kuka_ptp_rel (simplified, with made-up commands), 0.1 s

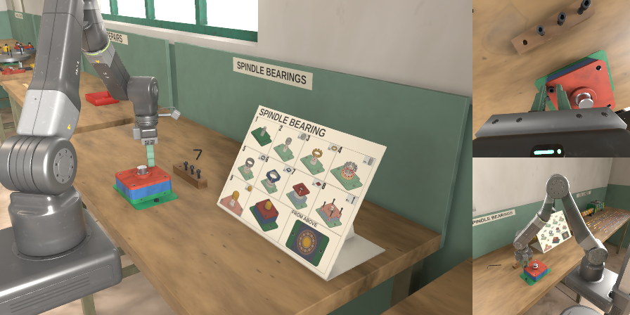R joints -45 40 99 0 42 65, 415 266 72, 0 0 -100, -34 -94 0, 19. Torso joints 536. Base. Camera -71 -929 576, 52 77 -37, 83 -56 -2

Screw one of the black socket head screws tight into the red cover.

PTP_REL {A1 -0.04, A2 -0.03, A3 0.03, A4 -0.06, A5 -0.02, A6 -12.90}
